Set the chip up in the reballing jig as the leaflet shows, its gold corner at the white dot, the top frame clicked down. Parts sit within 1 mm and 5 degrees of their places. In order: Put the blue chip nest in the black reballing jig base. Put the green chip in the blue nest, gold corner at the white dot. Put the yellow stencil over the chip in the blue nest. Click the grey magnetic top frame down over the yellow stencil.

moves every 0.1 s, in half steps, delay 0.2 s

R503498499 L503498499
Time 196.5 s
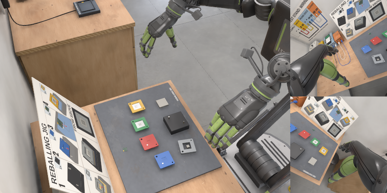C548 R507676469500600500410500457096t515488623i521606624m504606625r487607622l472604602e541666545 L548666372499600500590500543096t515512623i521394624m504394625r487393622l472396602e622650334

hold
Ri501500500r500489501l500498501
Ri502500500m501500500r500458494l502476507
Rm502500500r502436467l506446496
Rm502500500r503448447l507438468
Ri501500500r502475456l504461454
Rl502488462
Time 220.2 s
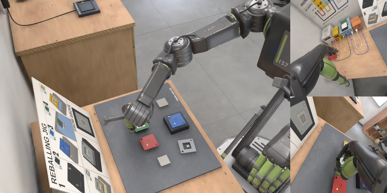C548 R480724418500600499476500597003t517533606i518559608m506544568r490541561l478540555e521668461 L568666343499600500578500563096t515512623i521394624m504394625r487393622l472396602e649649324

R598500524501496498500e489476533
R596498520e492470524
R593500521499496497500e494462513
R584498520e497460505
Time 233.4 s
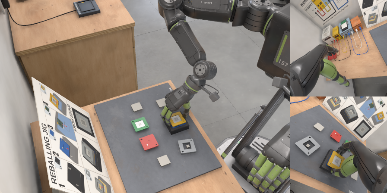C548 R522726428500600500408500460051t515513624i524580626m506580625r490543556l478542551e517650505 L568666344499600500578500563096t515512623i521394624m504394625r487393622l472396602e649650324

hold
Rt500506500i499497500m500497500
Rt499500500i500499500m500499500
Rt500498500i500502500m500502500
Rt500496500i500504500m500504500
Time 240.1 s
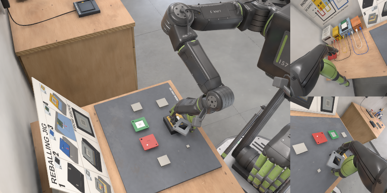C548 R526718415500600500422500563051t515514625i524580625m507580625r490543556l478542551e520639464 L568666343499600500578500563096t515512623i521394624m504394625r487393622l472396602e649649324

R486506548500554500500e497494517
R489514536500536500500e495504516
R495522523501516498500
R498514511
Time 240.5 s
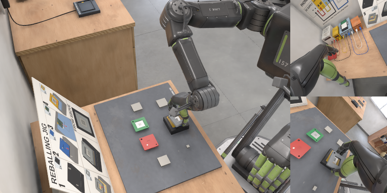C548 R523719424499600500451500587051t515514625i524580625m507580625r490543556l478542551e519638468 L568666344499600500578500563096t515512623i521394624m504394625r487393622l472396602e649649324

R500504504
hold
hold
hold
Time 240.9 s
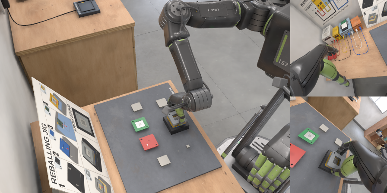C548 R522722428500600501462499592051t515514625i524580625m507580625r490543556l478542551e518640469 L568666344499600500578500563096t515512623i521394624m504394625r487393622l472396602e649649324

R501498503499500502500t500512498i500494499m499495499
R499500502
R499504502
R501506503
R501508503
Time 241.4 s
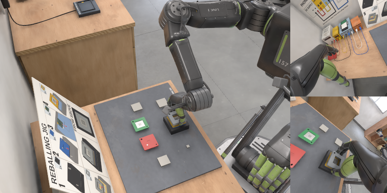C548 R522723428499600500462499592051t515514624i524580625m506580625r490543556l478542551e518640469 L568666344499600500578500563096t515512623i521394624m504394625r487393622l472396602e649649324

R501508503
R502506501
R502504501
R502504501
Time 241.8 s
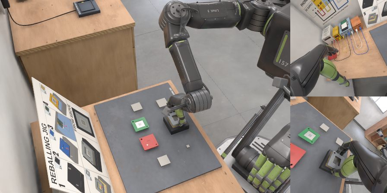C548 R522725428499600500462499592051t515513624i524580625m506580625r490543556l478542551e518642469 L568666344499600500578500563096t515512623i521394624m504394625r487393622l472396602e649649324

hold
R501504503
hold
hold
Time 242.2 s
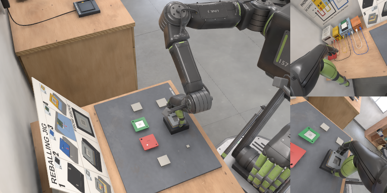C548 R522725428499600500462499592051t515514624i524580625m506580625r490543556l478542551e518642469 L568666344499600500578500563096t515512623i521394624m504394625r487393622l472396602e649649324

R502496501
R501490503498498499500
R501490503
hold
hold
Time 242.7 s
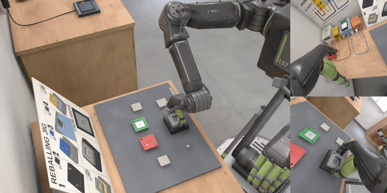C548 R522725428500600500461500592051t515513624i524580625m506580625r490543556l478542551e518642469 L568666343499600500578500563096t515512623i521394624m504394625r487393622l472396602e649649324

R502494501t500506500i500497500m500497500
R502496501t499500500i500499500m500499500
Rt500498500i500502500m500502500
R502494501t500499500i500501500m500501500
R502476501t500498500i500503500m500503500
R502456501t500496500i500504500m500504500
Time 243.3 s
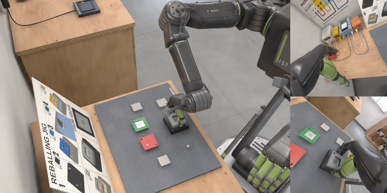C548 R522725428499600500461500592053t515512624i524580625m506581625r490543556l478542551e518642470 L568666344499600500578500563096t515512623i521394624m504394625r487393622l472396602e649649324

R504428498t500485500i500515500m500515500r500499502l500499501
R508410491r500498506l501498505e514440500
R511404483t500490500r500498504l500498504e521428492
R513410480r500499507l501498504e527428486
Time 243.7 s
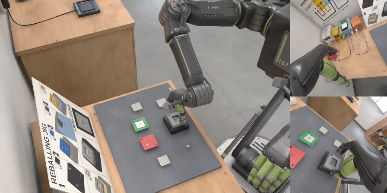C548 R522716428499600500461500592065t515506624i524587625m506587626r490543556l478542551e518637471 L568666344499600500578500563096t515512623i521394624m504394625r487393622l472396602e649649324

R511428479r500499505l500499505e527440484
R508448484e521460485
R505472492r500500502
R503490499r500500501
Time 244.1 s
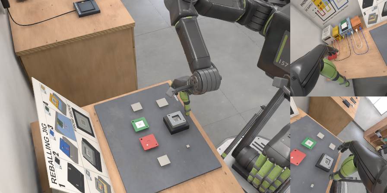C548 R524698424499600500461500592085t515496624i524597625m506597625r490540564l479539557e524622469 L568666344499600500578500563096t515512623i521394624m504394625r487393622l472396602e649649324

hold
hold
hold
hold
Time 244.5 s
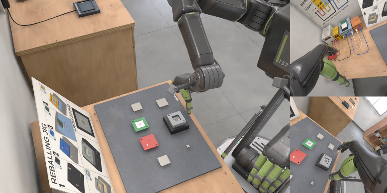C548 R524694422499600500461500592085t514496624i524597625m506597625r490540566l478539559e525620468 L568666343499600500578500563096t515512623i521394624m504394625r487393622l472396602e649650324

hold
hold
hold
hold
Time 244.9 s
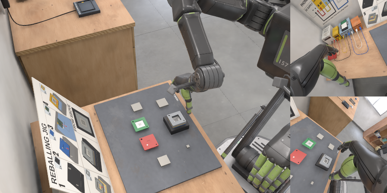C548 R524694422499600500461500592085t515496624i524597625m506597625r490540566l478539559e525620469 L568666344499600500578500563096t515512623i521394624m504394625r487393622l472396602e649650324

hold
hold
hold
hold
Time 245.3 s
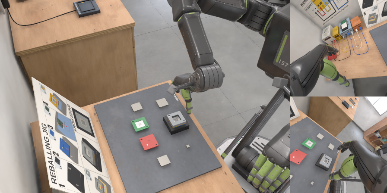C548 R524694423499600500461500592085t515496624i524597625m506597625r490540566l478539559e525620469 L568666344499600500578500563096t515512623i521394624m504394625r487393622l472396602e649650324

done
